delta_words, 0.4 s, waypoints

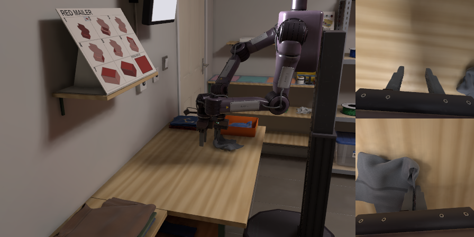R 204 697 1710, -7 100 3, -95 -8 30, 3. L 108 610 1467, -5 100 2, 30 0 95, 45. Base. Camera 1512, -1 32 95, 100 2 0

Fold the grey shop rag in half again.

R left 36 down 10 away 12 tipaway 0 close 3 L right 0 tipaway 0 B500500500
